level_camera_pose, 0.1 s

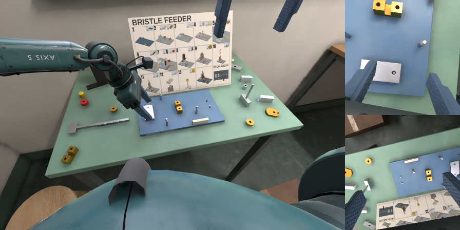R 139 100 289, 0 100 0, -98 0 -21, 110. L -84 371 346, 41 91 5, 11 0 -99, 72. Base. Head -12 50. Camera 1258, 0 77 64, 100 0 0
R535525322500600500402500479110 L479593336541591505511500401072 B500500500 E500500

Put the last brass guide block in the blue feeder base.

L467594330548588503507499400072
